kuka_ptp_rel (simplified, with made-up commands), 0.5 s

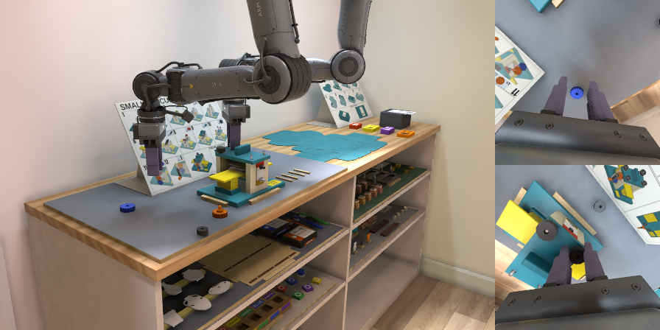R joints -5 -2 -35 95 -64 -96 -136, 255 26 977, 0 0 -100, 81 -59 0, 24. L joints -22 -1 1 111 32 -88 6, 290 291 962, 0 0 -100, -64 77 0, 35. Torso joints 774. Base. Camera -578 988 1307, 60 -74 -30, -78 -63 0

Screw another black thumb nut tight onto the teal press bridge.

R: PTP_REL {A1 -0.89, A2 4.27, A3 -6.10, A4 3.57, A5 25.77, A6 1.44, A7 40.55}
R: GRIP(0.4)
